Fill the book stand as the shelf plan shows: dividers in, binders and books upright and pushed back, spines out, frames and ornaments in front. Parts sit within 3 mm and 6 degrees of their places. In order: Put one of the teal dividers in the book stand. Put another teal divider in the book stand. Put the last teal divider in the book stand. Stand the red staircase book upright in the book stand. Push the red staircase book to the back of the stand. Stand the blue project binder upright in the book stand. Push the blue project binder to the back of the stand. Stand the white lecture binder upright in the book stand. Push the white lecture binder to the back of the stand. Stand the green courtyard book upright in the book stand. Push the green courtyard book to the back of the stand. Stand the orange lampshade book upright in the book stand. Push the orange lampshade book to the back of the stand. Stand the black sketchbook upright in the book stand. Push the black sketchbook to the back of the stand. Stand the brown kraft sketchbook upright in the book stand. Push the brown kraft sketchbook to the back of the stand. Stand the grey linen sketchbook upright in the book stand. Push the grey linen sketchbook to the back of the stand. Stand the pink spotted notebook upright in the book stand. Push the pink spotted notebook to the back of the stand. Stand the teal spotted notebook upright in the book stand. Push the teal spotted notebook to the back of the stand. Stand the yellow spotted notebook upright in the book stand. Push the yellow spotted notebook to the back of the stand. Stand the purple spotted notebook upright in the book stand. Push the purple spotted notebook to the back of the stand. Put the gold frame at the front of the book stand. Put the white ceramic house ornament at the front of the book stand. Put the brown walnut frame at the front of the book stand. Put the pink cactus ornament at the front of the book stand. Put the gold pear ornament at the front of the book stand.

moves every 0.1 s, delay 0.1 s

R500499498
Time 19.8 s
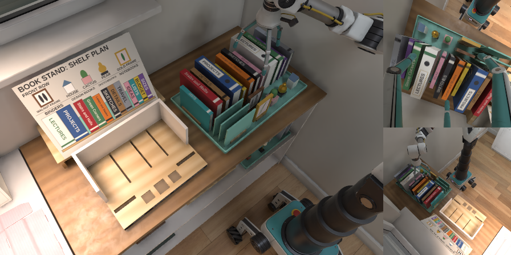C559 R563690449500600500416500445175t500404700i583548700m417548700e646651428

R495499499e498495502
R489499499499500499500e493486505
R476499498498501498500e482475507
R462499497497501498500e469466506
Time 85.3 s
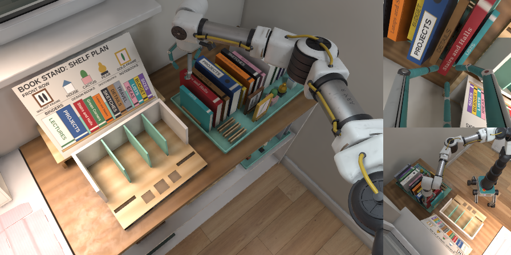C559 R493702440490599512424500435051t500468700i528516700m473516700e573623373

R502516497
R501518498
R502518498
R502516498
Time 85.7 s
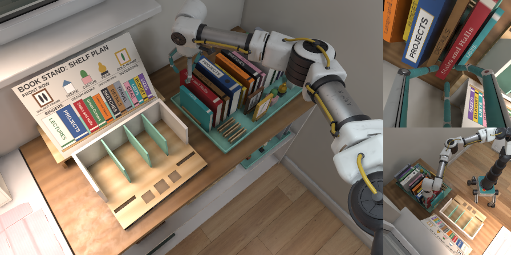C559 R493707439491599511424501435051t500468700i528516700m473516700e572625372

R502513498
R501508498
hold
hold
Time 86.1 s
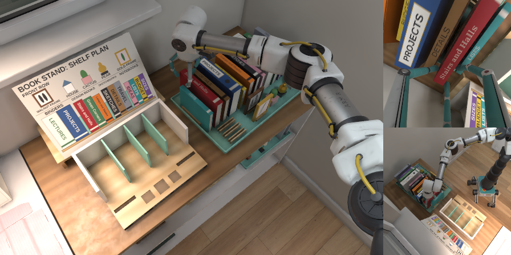C559 R493712439491599511424501435051t500468700i528516700m473516700e571627372

hold
Rt500503500i497498500m503498500
Rt500508500i492496500m507496500
Rt500503500i498499500m501499500
Rt500508498i490494497m510494497
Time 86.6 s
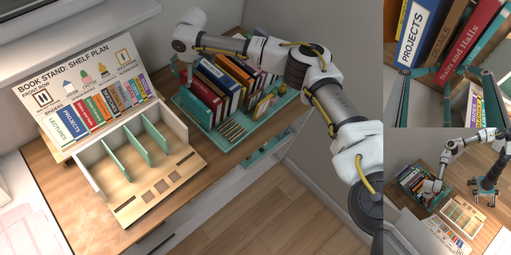C559 R493712440491599512424501435041t500473700i523513700m477513700e571627372

Rt500519493i477486490m524486490
Rt500532488i463478482m538478482
Rt500535486i470478484m529478484
Rt500541484i481476489m518476489
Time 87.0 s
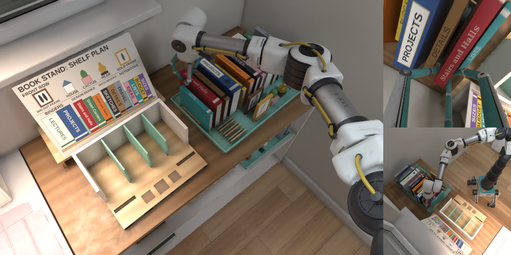C559 R493713440492599511424501435021t500474698i506511694m495511694e571627372

Rt500537486i483474490m516474490
Ri484473490m515473490
Ri485472489m514472489
hold
Rt500538486i487472489m512472489
R502494498
R502487498501500500500i489472490m510471490
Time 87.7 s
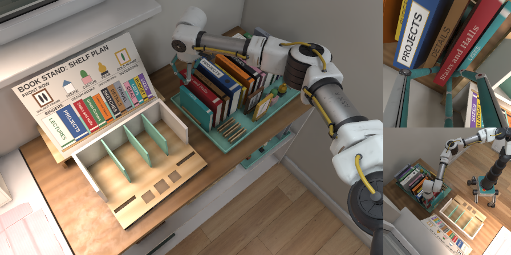C559 R493713439491599511424501435019t500473698i505509695m495509695e571627372

R502477498502500501500t500539485i490471490m509471490
R501466498
R502457498502500501500t500540485i492471490m507471491
R501453498502500501500m506471492
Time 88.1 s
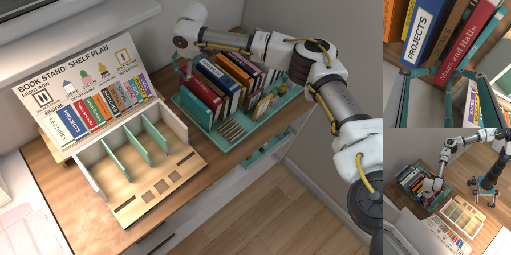C559 R493706439490599513424501435019t500472698i506508695m495509695e573624372

R502450498503500502500i493471490m504471492
R503449497503500503500
R504444496505500504500
R504438495508500506500
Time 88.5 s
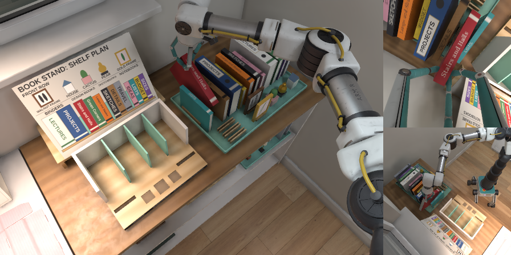C559 R493690440488598516424501435019t500472699i506508696m496508695e578618374

R504433495511500509500
R505430494513500510500e537457496
R505429492512500510500e532462494
R503429492512499510500e528470493
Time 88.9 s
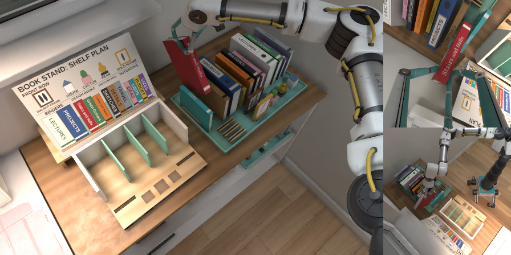C559 R493669440478593529424502435019t500472699i506508696m495508695e590603373

R497437484510499509500
R487449470508499507500
R477466456506500506500t500542484i493471490m503471492
R469482446506500505500
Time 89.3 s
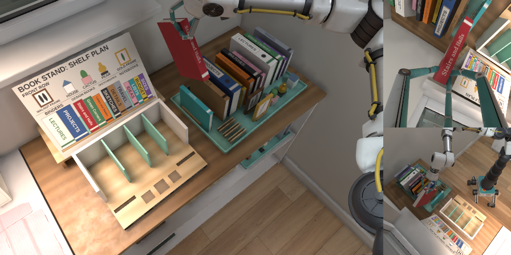C559 R489648432468586539424501435019t500471699i506508696m496508695e599593371

R466493442506500506500
R466500440506499506500
R466502440506499506500
R466502440506499506500
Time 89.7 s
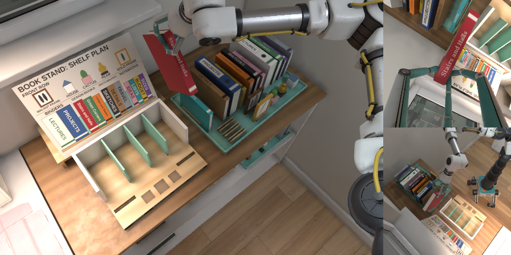C559 R477647413462581545424501435019t500471699i506508696m495508696e596597372

R465501440506499506500
R465500440506499506500
R466498440506500505500
R466497440506500505500
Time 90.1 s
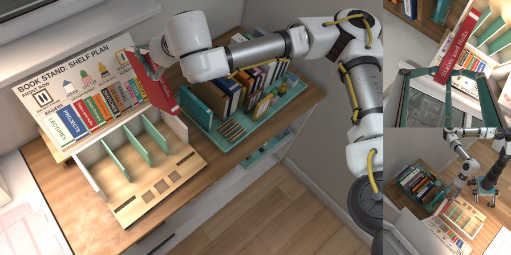C559 R466649396457576549424500434019t500471699i506508695m495508696e588606374

R466495440507500506500e445551494
R466495439507500506500e443547489
R467494440506501505500e441542485
R467496440506501505500e440538480
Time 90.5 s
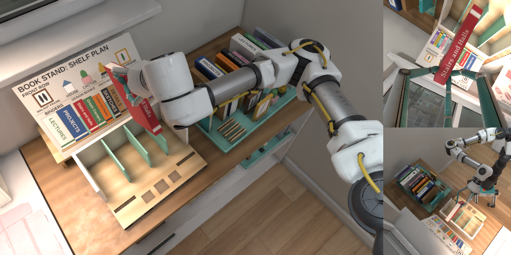C559 R453648376453569555424500435019t500471699i506507695m495508696e568625372

R470499446506501505500t500543483i493472491m502472492e447531479
R476502455505501504500
R484504466504501503500
R490506477
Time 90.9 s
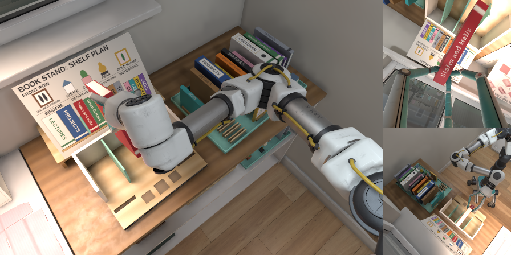C559 R443649359451564559423500436019t500471698i506508695m495508696e548637365

R495506486
R498505492501500501500
R500503495
hold
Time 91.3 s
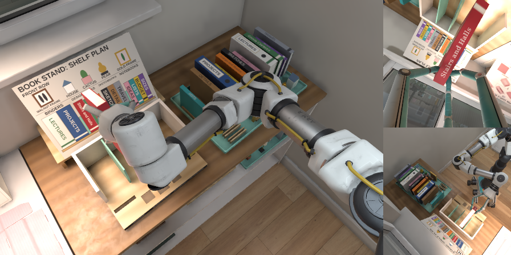C559 R440652355450563560423500436019t500471698i506508695m495508696e543640361

hold
hold
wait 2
R502496498502500500500
hold
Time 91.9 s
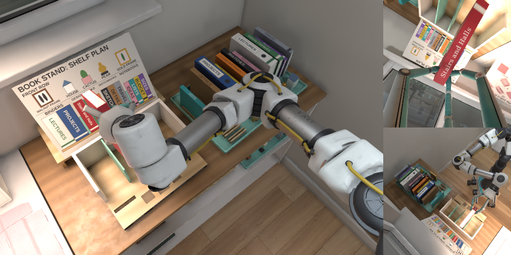C559 R440652355450563560423500436019t500471698i506508695m495508696e543641361

hold
hold
R503501496500500501500
R504508495499501502500
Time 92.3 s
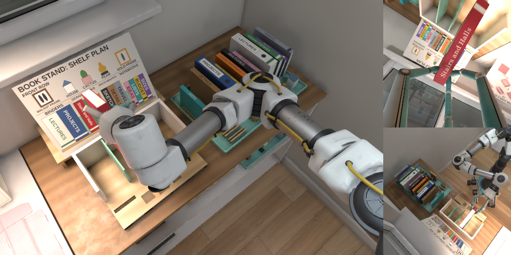C559 R440652355450562560423500436019t500471698i506508695m495508696e543641361

R504520496
R503530496
R500538496
R498542494
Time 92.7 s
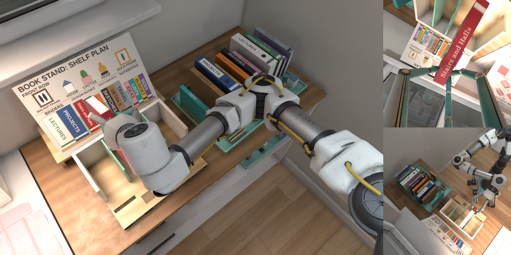C559 R441661354450563560423498437019t500471698i506508695m495508696e546643361

R497544493
R496542493
R498536494
R499528495
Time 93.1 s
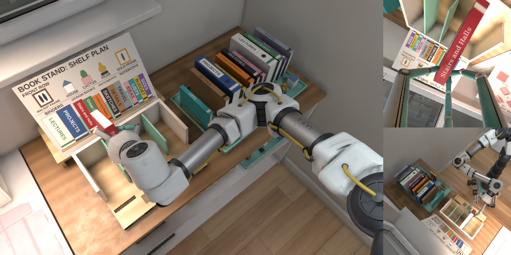C559 R439678352450562560423498437019t500471698i506508695m495508696e548650359

R500520496
R502514497
R506508493e506500502
R511504487
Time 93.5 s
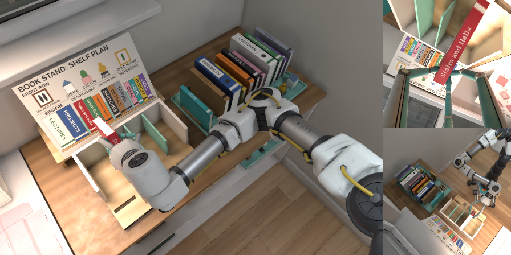C559 R439685352450562560423498437019t500471698i506508695m495508696e550653358

R519504478
R524507471
R528511466
R528515465
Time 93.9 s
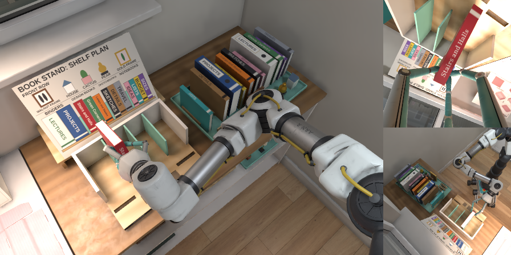C559 R446688343449562560423498436019t500471698i506508696m495508696e551655357

R528517465
R527518467500500500500
R522516473
R516512480
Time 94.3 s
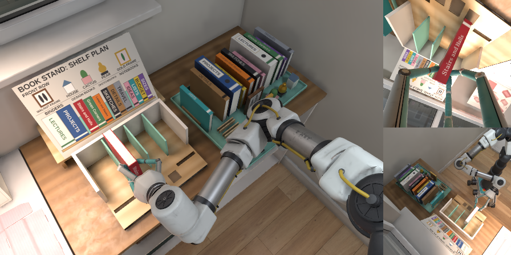C559 R454694334449562560423498436019t500471698i507507696m496508695e552660355

R510506487i492472490m500472493
hold
hold
hold
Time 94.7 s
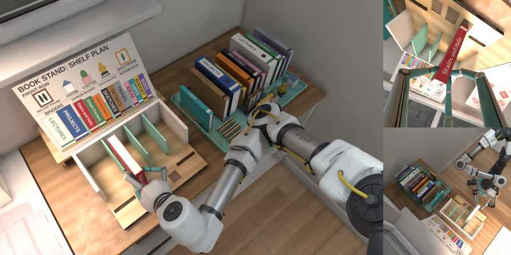C559 R457697330449562560423498436019t500471698i507507696m495508695e553663353

R502497498t500509497i507501499m493499499
Rt500484500i510506499m490505499
Rt500483501i509504498m492504498
Rt500480501i510506499m492505498
R500500499t500496500i515508501m486508501
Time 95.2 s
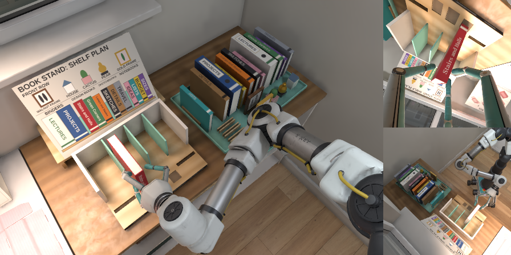C559 R457696330449562560423498436042t500456699i516512694m487512693e553663353

Rt500503500i520510503m480509504
Rt500506501i513505504m485505504
Ri507502503m491502504
Rm495501503
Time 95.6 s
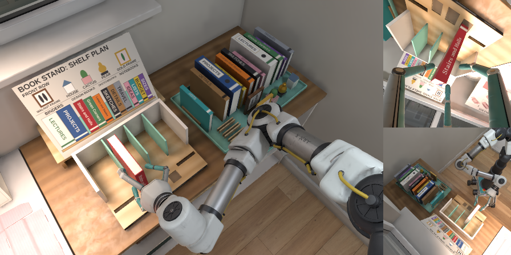C559 R457697330449562560423498436071t500457700i536522699m466521698e553663353

hold
R501499499
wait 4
R501499499
hold
hold
R505503494
R509508489
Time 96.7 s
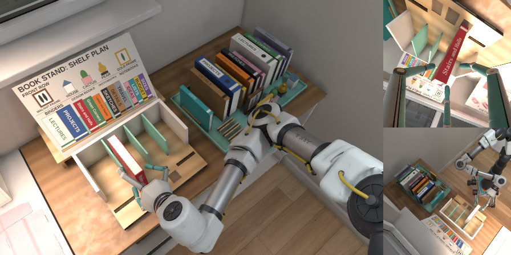C559 R457697330449562560423498436073t500457700i537522699m463522700e553663353

R517515479
R522520474499501501500e506513492
R521527475497504504500e510516490
R517532482494508508500e514516490
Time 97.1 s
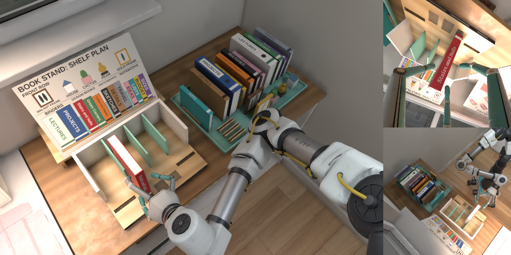C559 R463704323449562560422496438073t500457700i537522699m463522700e555668349

R512536491491512511500
R510537496489514512500
R508536499489514513500
R507535500489514513500
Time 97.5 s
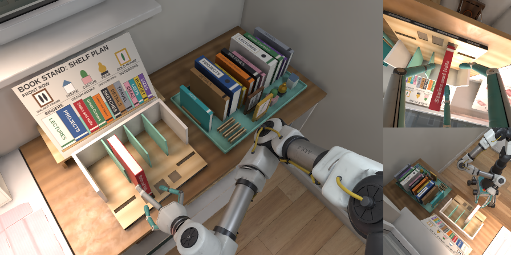C559 R467715320450562560416481449073t500457700i537522699m463522700e559673346

R506532501490513513500
R504527501491511511500
R500519505494507507500
R494510511496504504500
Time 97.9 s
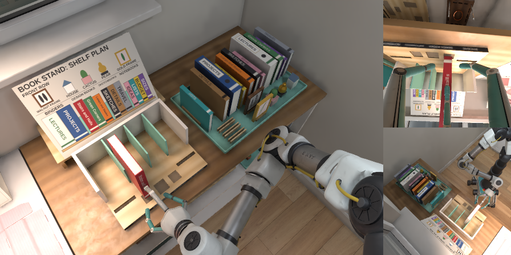C559 R468726321450562560413464466073t500457700i537522699m463522700e565678343

R487504518e498491510
R482500523e495488512
R479499525e494488511
R481499522500500500500m491505502e495490509
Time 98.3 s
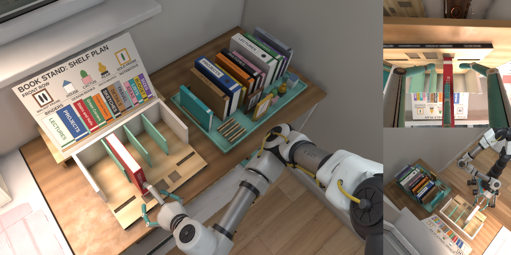C559 R463728328450562560414461469067t500457700i537522699m470517698e565676345

R488499515m490506502
R494498507m490506502
Rm489507502
Rm489507502
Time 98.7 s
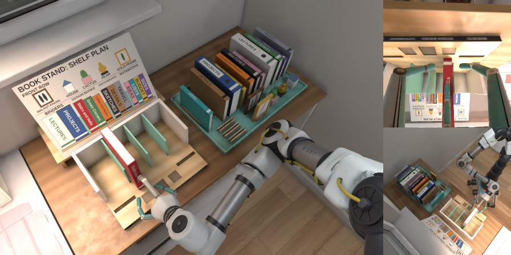C559 R460728331450562560414461469069t500457700i537522699m467519699e564674346

Rm489507502
Rm490506501
hold
hold
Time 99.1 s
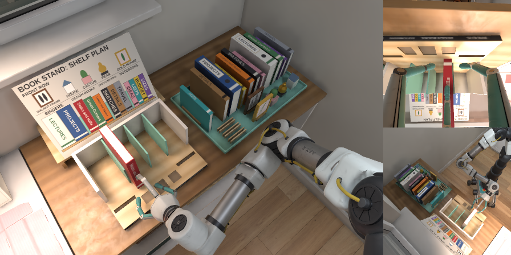C559 R460728331450562560414461469074t500457700i537522699m462522700e564674346

hold
Rm494503500
hold
hold
Rm495503500
hold
Rm496502500
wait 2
R496498504
R492498509m496502501
R488498513m496502501
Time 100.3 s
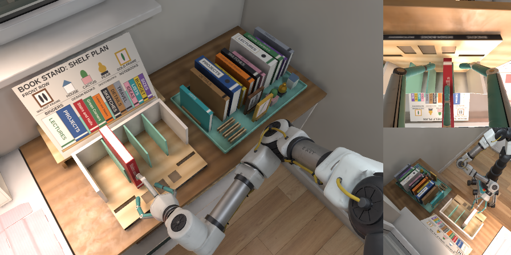C559 R459728332450562560414461468073t500457700i537522699m463521699e564674346

R488499514
R489499512m494504502
R492499509m493505502
hold
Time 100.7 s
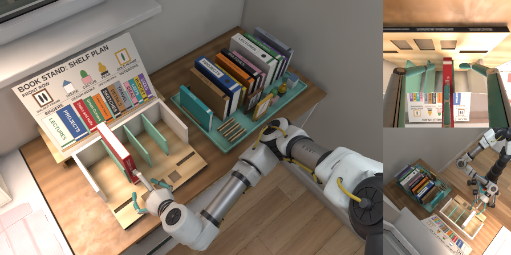C559 R456728336450562560414461468071t500457700i537522699m465519699e563673347

Rm492505502
R499499501m492505501
hold
hold
